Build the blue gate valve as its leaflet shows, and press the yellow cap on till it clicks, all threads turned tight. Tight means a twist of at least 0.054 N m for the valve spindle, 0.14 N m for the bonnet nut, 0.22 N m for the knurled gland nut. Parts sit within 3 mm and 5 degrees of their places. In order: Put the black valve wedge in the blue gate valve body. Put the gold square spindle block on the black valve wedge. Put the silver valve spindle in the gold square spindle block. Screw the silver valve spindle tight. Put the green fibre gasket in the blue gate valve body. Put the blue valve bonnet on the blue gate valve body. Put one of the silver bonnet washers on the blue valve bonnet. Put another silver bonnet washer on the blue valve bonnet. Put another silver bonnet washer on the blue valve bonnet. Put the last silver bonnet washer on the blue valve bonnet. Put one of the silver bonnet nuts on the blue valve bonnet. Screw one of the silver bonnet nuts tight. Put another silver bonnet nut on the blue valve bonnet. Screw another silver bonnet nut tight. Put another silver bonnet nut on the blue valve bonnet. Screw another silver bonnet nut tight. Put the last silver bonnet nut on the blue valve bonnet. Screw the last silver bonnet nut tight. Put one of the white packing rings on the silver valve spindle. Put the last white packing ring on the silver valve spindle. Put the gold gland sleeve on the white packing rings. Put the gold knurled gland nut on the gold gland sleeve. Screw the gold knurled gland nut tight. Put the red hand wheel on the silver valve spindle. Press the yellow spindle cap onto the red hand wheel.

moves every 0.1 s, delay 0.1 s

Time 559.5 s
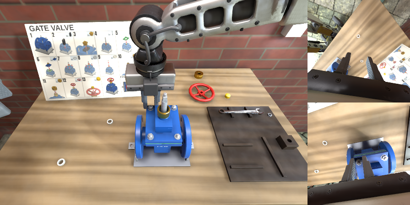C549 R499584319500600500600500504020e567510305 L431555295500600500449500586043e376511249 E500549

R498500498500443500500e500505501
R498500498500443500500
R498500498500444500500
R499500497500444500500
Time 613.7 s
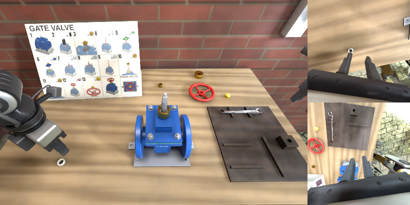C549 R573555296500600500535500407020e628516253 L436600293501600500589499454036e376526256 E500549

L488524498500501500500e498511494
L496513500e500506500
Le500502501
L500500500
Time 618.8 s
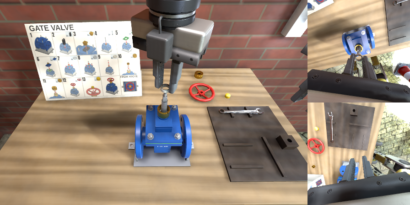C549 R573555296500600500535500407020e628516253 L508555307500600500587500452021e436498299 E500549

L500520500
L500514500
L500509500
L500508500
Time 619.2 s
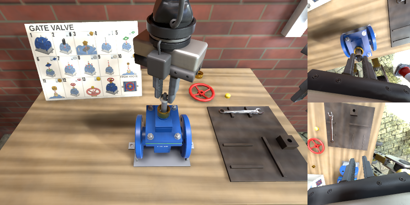C549 R573555296500600500535500407020e628516253 L508561307500600500588500452021e436502301 E500549

L500513500
L500517500
L500516500
L500511500e501502501
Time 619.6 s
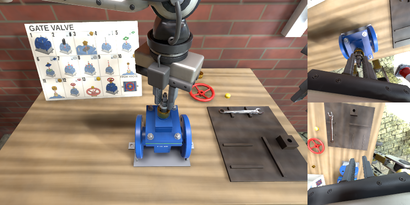C549 R573555296500600500535500407020e628516253 L508568307500600500588500452021e436505302 E500549

L500508500
L500505500
hold
hold
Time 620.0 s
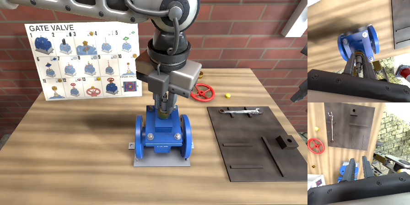C549 R573555296500600500535500407020e628516253 L508571307500600500588500452021e436506302 E500549

hold
L500500500500500500512
hold
hold
hold
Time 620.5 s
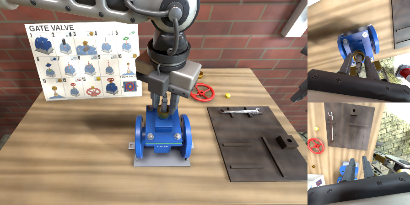C549 R573555296500600500535500407020e628516253 L508571307500600500588500452033e436506302 E500549

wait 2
R493505510500498499500 L498489496500499500500
R485512521501494499500 L494478489500498500500
R477519532501489497500 L486473474500495500500
R471524541502484496515e475483545 L478474459500492500500
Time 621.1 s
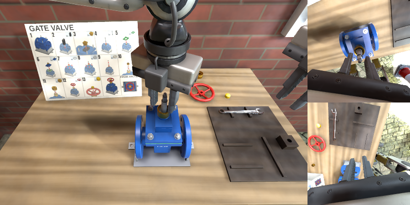C549 R568558302501600501541500409020e626514258 L506565303500600500589500454033e435503301 E500549

R468527546503479495500e469485548 L472476452500489500500e474477482
R467527547505476495500e466492547 L468479452499487500500e471478479
R467527548506474495500e464499544 L459482460499486500500e461485476
R466527548506472495500e463503540 L450485472499485500500e449495472
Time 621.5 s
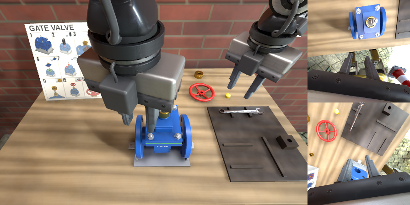C549 R555570321508599507567500426035e613509278 L494555283500600500595500469033e424494294 E500549

R465527549507471495500 L442488489499484501500e441506467
R465527549508471496500 L440491503499484501500e438517463
R466527549508471497500 L440494513499484500500e442526460
R465527549509471498500 L441496520500485500500e449531459
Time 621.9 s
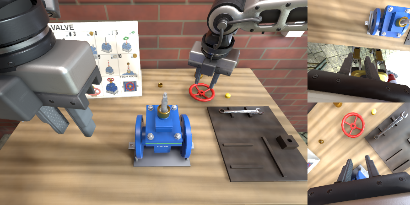C549 R540582342509598520592500460035e597511294 L469550280500600500600500492033e400496280 E500549

R465527549509471499500 L441498524500486501500e459532461
R464526549508473499500 L441499524500487501500e467531462
R464526549508475500500 L443502524500489501500e475528465
R464527548508477501500 L448507522500491501500
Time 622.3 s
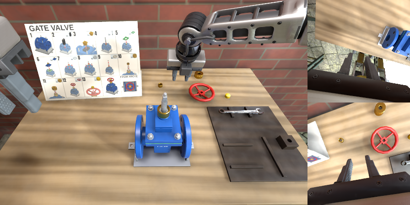C549 R526592360501595531600500496035e582520303 L447549288501600500600499510033e381510262 E500549

R467529545507481501500 L463512516
R471530539505485501500 L479516509500498501500
R481528527503491501500 L490511504
R490523515502496500500
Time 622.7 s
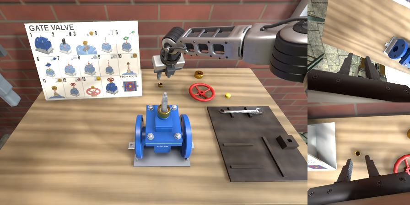C549 R512604378491592538597500524035e565533308 L431553295500600500598500518033e376518253 E500549

R497513507
hold
hold
hold
hold
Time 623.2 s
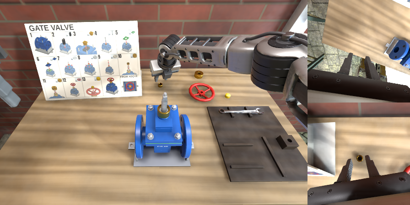C549 R509611382489591539596500528035e559539308 L430554295500600500598500518033e376519252 E500549

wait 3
R500505501
R500510502
R499514503
R498513503
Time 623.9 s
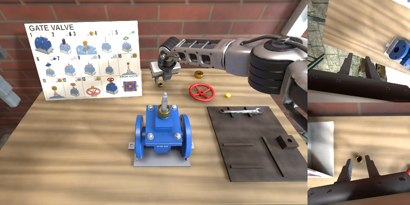C549 R509613383489591539596500528035e558541308 L431554295500600500598500518033e376519252 E500549

R498512502
R500510503
R500507502
R499504501
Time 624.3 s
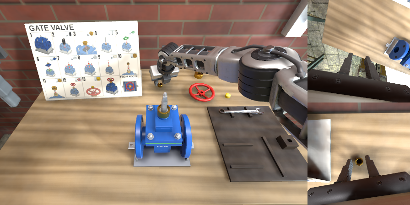C549 R509618384489591539596500528035e554545307 L431554295500600500598500518033e376519252 E500549

R500502501
hold
R500500500
R500500499500500501482
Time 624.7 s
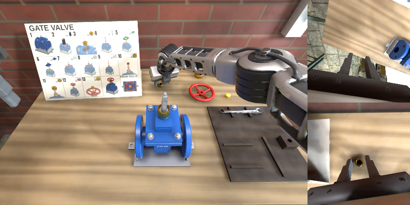C549 R508619384489591539596500528035e553546306 L431554295500600500598500518033e376519252 E500549

R500500500
R500500501500500500500
R500500500
hold
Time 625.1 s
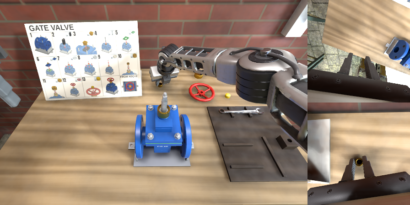C549 R508619384489591539596500528021e553546306 L431554295500600500598500518033e376519252 E500549

hold
hold
R500487498
R500474494
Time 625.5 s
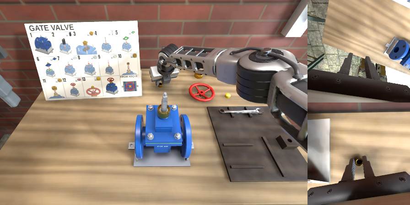C549 R508619384489591539596500528021e553546306 L431554295500600500598500518033e376519252 E500549

R500464482
R499460470
R499458461
R499458455
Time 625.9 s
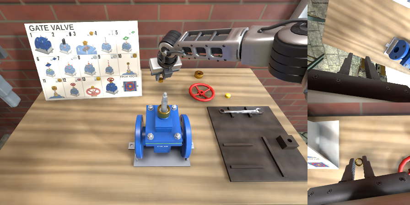C549 R508605377489591540596500528021e564534308 L430554295500600500598500518033e376519252 E500549

R499458452e526461492
R499457451
R499457451
R499457451
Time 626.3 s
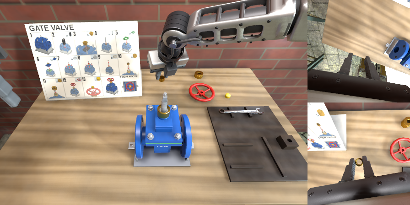C549 R508587357489591540596500528021e577518305 L431555295500600500598500518033e376519252 E500549

R498457451
R498457451
R498457452
R498457452e506470484
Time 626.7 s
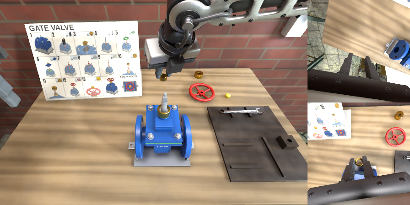C549 R508566334488591540596500528021e583505299 L430555295500600500598500518033e376519252 E500549

R498459452e503470483
R498462452
R499476461
R499494473
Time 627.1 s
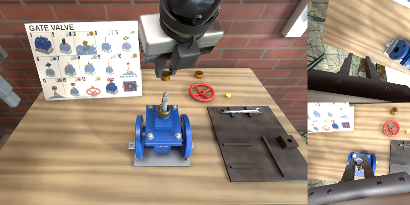C549 R507549314488591540596500528021e586493292 L431554295500600500598500518033e376519252 E500549

R499503486
R499502495
hold
hold
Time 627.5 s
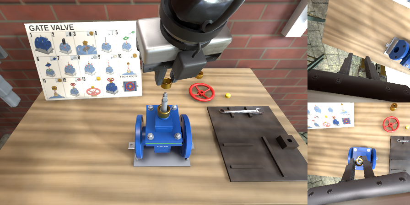C549 R507550308489591539596500528021e585491291 L431554295500600500598500518033e376519252 E500549

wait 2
R500505500
R500510499
R499517499
R500521499
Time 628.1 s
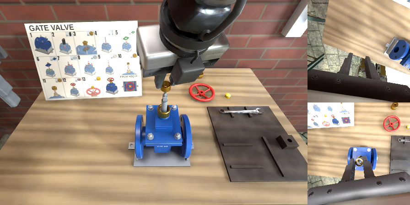C549 R507552308488591539596500528021e585492291 L431554295500600500598500518033e376519252 E500549

R500519500
R500514500
R500510500
R500509500
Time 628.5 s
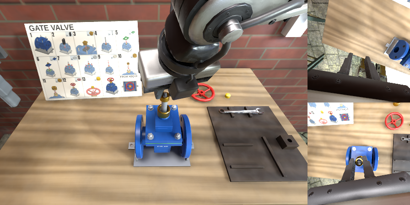C549 R507560308489591539596500528021e584495294 L431554295500600500598500518033e376519252 E500549

R500513500e497502503
R500517500
R500515500 L500501500
R500512500
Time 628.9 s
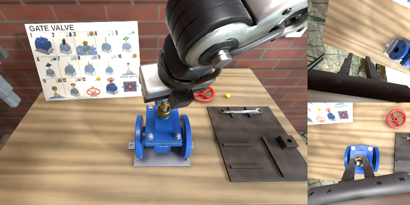C549 R507566308489591539596500528021e583497295 L430555295500600500598500518033e376519252 E500549

R500509500
R500507500
R500504500
hold
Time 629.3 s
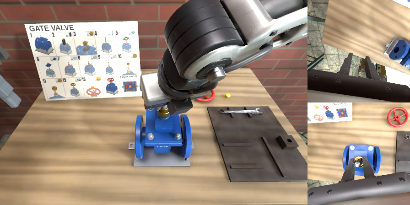C549 R507570308489591539596500528021e582499297 L431555295500600500598500518033e376519252 E500549

hold
R500501500500500500512
hold
hold
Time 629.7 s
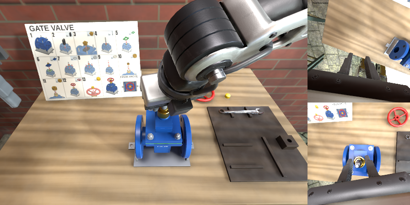C549 R507570308489591539596500528033e582499297 L431555295500600500598500518033e376519252 E500549

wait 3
R500488504
R501477512
R502473530501502500500
R503475547502503501524
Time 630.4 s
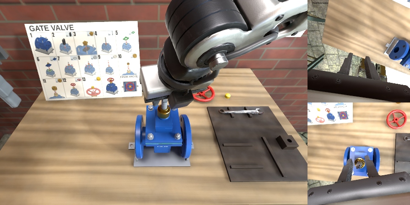C549 R507567309488591539596500528033e583498295 L431555295500600500598500518033e376519252 E500549

R506481558503503501500e505502498
R510489561504503501500e503505501
R516500560504504501500e504511504
R523512557504504501500e507517505
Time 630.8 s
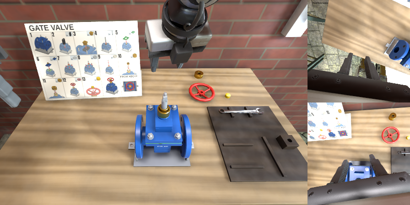C549 R510557333489590543597500523057e586498295 L431555295500600500598500518033e376519252 E500549

R528522552505504500500e509519504
R531528548506505500500
R533533544506505501500
R534536541505505501500
